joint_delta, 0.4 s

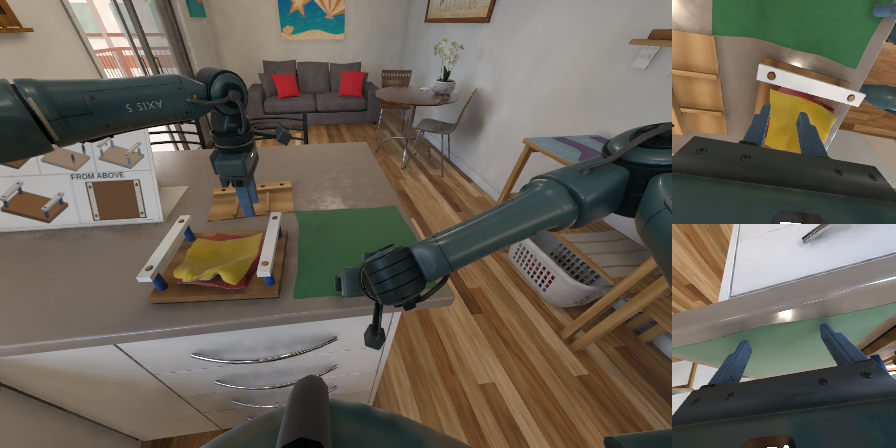R joints 100 31 -117 130 -133 76 -71, 417 -94 917, 57 1 -82, -2 100 0, 96. L joints 108 24 -105 74 -72 88 -42, 544 130 1038, 0 0 -100, -100 -1 0, 38. Torso joints 391. Base. Head -5 40. Camera 114 -8 1329, 77 -7 -64, -9 -100 0

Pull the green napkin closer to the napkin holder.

R519504502508524495496490 L498493500497500498504500 T501 B500500500
